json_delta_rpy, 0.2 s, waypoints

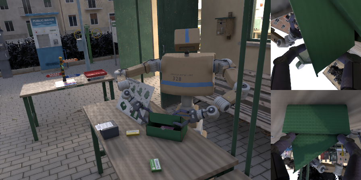R 441 -196 133, 11 73 -68, -99 15 -1, 91, tips 0 -53 146, 0 55 146. L 490 -3 177, 1 -96 -29, 75 20 -63, 40, tips 0 29 146, 0 -28 147. Base. Camera 1660 247 800, -87 -38 -33, -37 92 -8

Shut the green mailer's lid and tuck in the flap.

{"right": {"position": {"x": -1.4, "y": -0.5, "z": -17.8}, "rotation": {"roll": -1.9, "pitch": -2.8, "yaw": 0.1}, "grip": 0.60, "thumb": {"thumb_x": 0.0, "thumb_y": -0.9, "thumb_z": -0.1}, "index": {"index_x": 0.0, "index_y": -7.0, "index_z": 2.9}}, "left": {"position": {"x": 9.4, "y": -2.0, "z": -20.8}, "rotation": {"roll": 1.4, "pitch": 10.0, "yaw": 0.0}, "grip": 0.30, "thumb": {"thumb_x": 0.0, "thumb_y": -2.0, "thumb_z": -0.6}, "index": {"index_x": 0.0, "index_y": 2.0, "index_z": -0.4}}}
